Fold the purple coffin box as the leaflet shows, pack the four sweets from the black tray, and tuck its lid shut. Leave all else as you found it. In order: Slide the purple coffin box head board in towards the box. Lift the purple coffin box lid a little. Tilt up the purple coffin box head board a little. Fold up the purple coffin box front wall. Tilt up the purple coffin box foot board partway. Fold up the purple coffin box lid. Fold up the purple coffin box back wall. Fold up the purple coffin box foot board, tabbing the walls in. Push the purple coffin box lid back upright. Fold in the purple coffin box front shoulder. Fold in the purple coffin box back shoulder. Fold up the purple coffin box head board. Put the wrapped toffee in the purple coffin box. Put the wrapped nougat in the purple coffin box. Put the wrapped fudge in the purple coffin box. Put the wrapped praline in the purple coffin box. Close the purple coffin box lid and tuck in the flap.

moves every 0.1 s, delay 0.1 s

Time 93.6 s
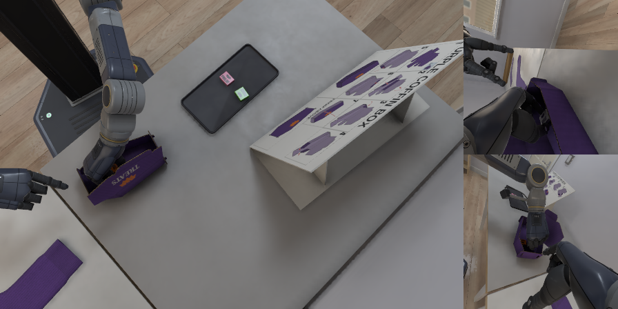C575 R398704288509600500600491503071t515488623i515605624m506543574r490540566l478539559e340694343 L433726295524586456589499546009t514470624i515436625m507455564r490457557l478459552e425694398

Lt500503500i500496500l500500499
Lt500503500i500495500
L500501501
Li500496501
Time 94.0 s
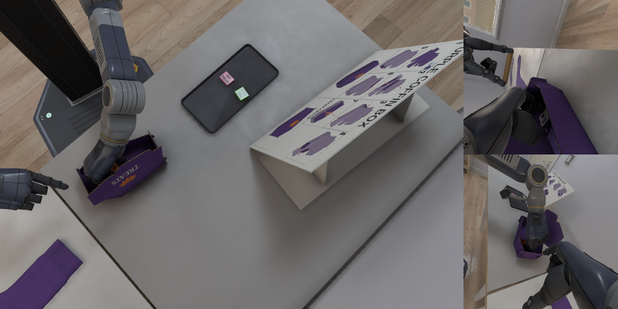C575 R398704288509600500600491503071t515488623i515605624m506543574r490540566l478539559e340694343 L433726295524586456589499546014t514473624i515434625m507455563r490458556l478458551e425694398

Li500496501
Li500496501
Li500495501
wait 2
L499498501
L499493502
L499485503t500501500l500500501
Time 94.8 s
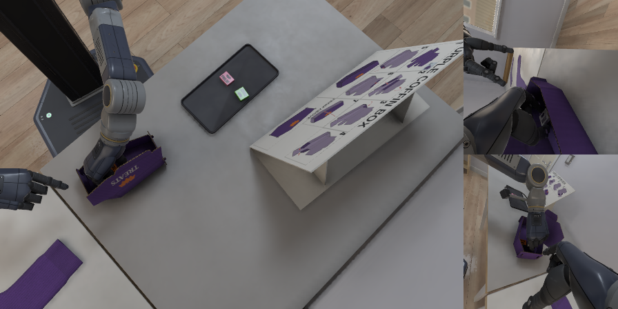C575 R398704288509600500600491503071t515488623i515605624m506543574r490540566l478539559e340694343 L433726295524586456589499546016t514473624i515430626m507455563r490458556l478458551e425694398

L499477504i500503499m500501505r500501502
L501470508t501501500m500502507r500502506l501502505e496499495
L505467513t501503500i500501499m500502508r500501504l501501503
L515475522501500501500i500499500m499500506r500501503l501502505
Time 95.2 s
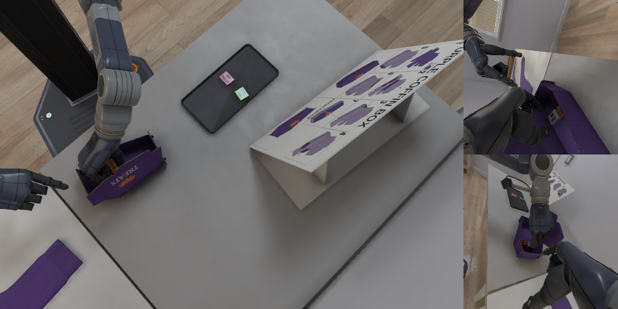C575 R398704288509600500600491503071t515488623i515605624m506543574r490540566l478539559e340694343 L434716297524586456589499546016t514474624i515430625m507456567r490459558l478459553e424693398

L528485531502499501500m500501503r500500502l501501504
L537492538502499501500m500500502
L541496541502499501500m500500502r500500502
L542498541503499502500r500500502l500500501
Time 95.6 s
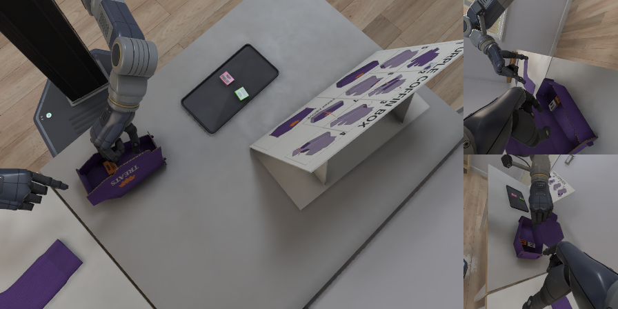C575 R398704288509600500600491503071t515488623i515605624m506543574r490540566l478539559e340694343 L444708309523587457588500547018t515477624i515429625m507457573r490459563l479461558e425694401

L543498540503499502500r500500502l500500501
L546499537504499502500r500500502
L546500532505499502500
L537501524505499502500
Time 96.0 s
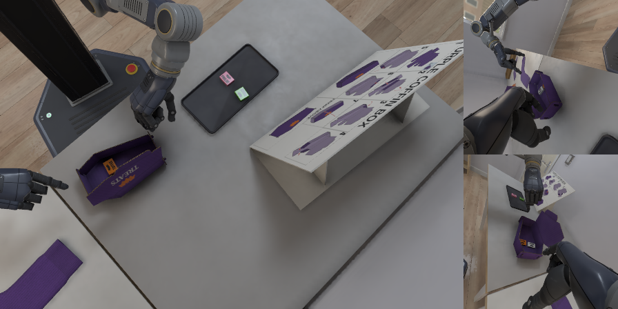C575 R398704288509600500600491503071t515488623i515605624m506543574r490540566l478539559e340694343 L464707327521590461588500548019t515477624i515429625m506457574r490459565l479461559e426694399

L527501516504499502500r500500501
L522500512503499502500
L522500511503499501500e517497490
L523500511503499501500e524499504
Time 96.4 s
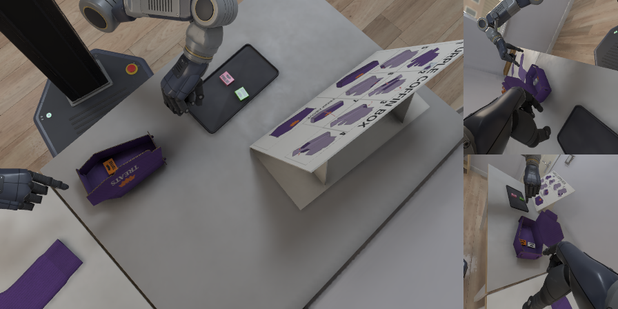C575 R398704288509600500600491503071t515488623i515605624m506543574r490540566l478539559e340694343 L477708335518592467587501550019t515477624i515429625m506457574r490460566l479461559e431692388

L523501512504498501500e528500513
L523501513504498502500e528499514
L523501513503499502500e527497513
L525501512503499501500e527495512
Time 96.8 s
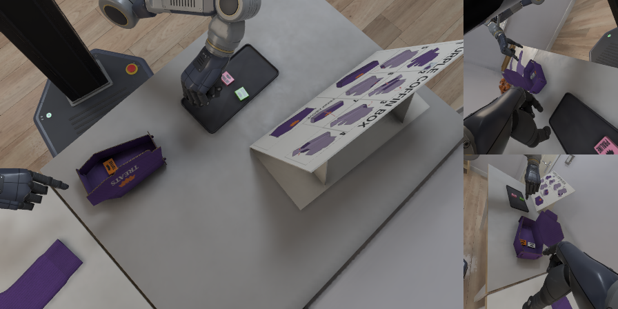C575 R398704288509600500600491503071t515488623i515605624m506543574r490540566l478539559e340694343 L488709341517595472586500551019t515477624i515429625m506457574r490460566l479461559e442691392

L533502516504498502500e533491512
L540505520505498503500e538487512
L532512517504498502500e526490509
L517519510503499501500
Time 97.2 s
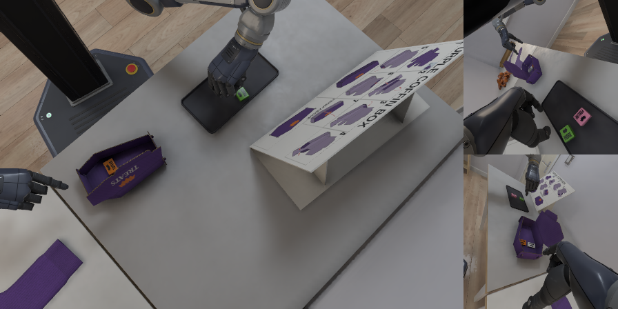C575 R398704288509600500600491503071t515488623i515605624m506543574r490540566l478539559e340694343 L502710348513597479585500553019t515477624i515429625m506457574r490460566l479461559e457688398

L505517504
L500511501
L498505500
L499501500
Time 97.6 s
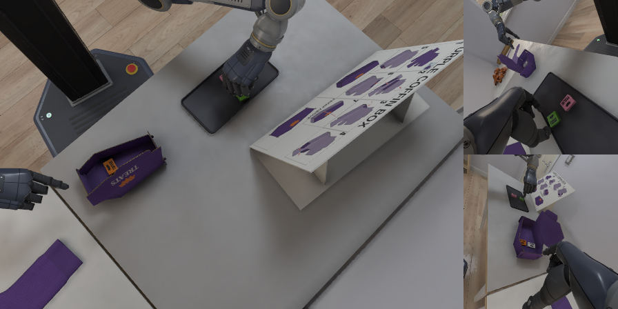C575 R398704288509600500600491503071t515488623i515605624m506543574r490540566l478539559e340694343 L507717351512597481584500554019t515477624i515429625m506457574r490460566l479461559e459687399

hold
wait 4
L498499500
hold
hold
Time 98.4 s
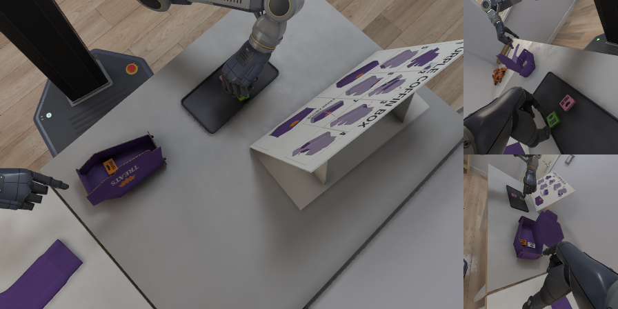C575 R398704288509600500600491503071t515488623i515605624m506543574r490540566l478539559e340694343 L507718350512597481584499554019t515477624i515429625m506457574r490460566l479461559e459687399

hold
L499504501
L499509501
L499514501
L499516500
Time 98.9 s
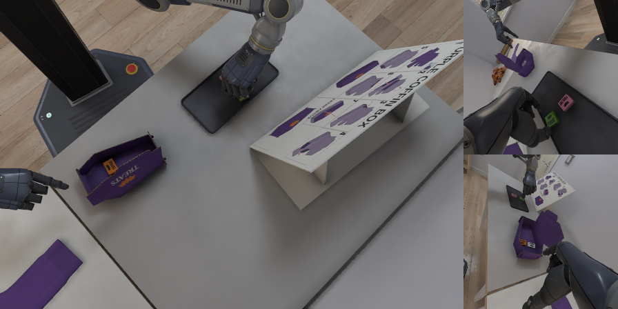C575 R398704288509600500600491503071t515488623i515605624m506543574r490540566l478539559e340694343 L507720350512597481584500554019t515477624i515429625m506457574r490460566l479461559e458687399

L499512500
L499507501
L499503501
hold
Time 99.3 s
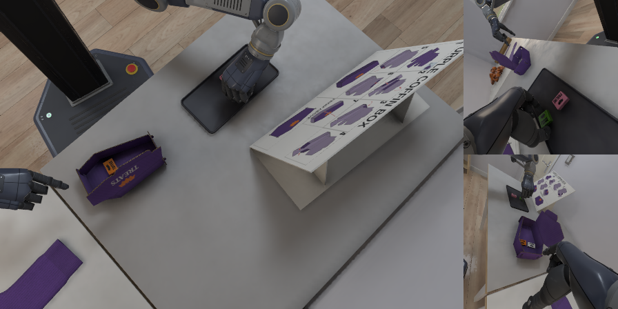C575 R398704288509600500600491503071t515488623i515605624m506543574r490540566l478539559e340694343 L507725350512597481584500554019t515477624i515429625m506457574r490460566l479461559e457688400

hold
Lt500496500i500504500
hold
hold
Lt500496500i500505500
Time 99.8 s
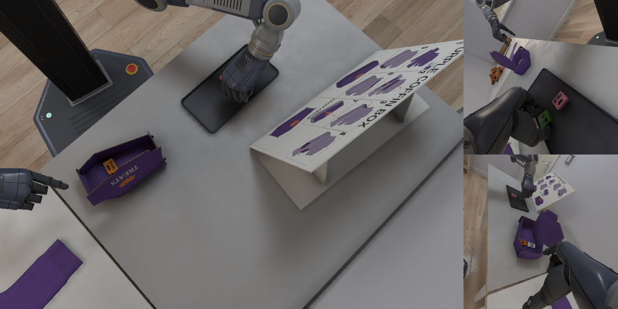C575 R398704288509600500600491503071t515488623i515605624m506543574r490540566l478539559e340694343 L507725350512597481584500554016t515474624i515430625m506457574r490460566l479461559e457688400

hold
Lt500497500i500505500
Lt500496500i501506500
Lt500498499i501504499
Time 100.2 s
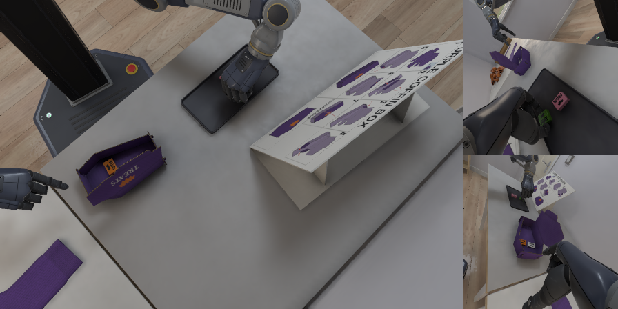C575 R398704288509600500600491503071t515488623i515605624m506543574r490540566l478539559e340694343 L506725350512597481584500554012t515471624i514432626m506457574r490460566l479461559e457688400

Lt501494499i502508498m500500498r500500498l500500498
Lt501493498i502510497m500500497r500500497l501500497
hold
Lm500500497r500500497l501499497
